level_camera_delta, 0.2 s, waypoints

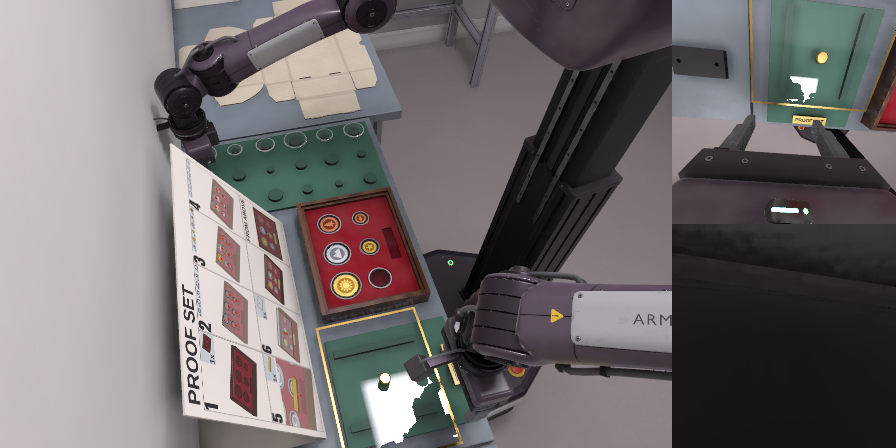R -281 783 698, 0 100 0, -43 0 90, 30. L 173 724 234, 0 100 0, -23 0 97, 81. Base. Camera 822, -1 81 58, 100 1 0

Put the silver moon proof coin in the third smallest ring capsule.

R510481501500503500491 L500500500500500500500 B500500500
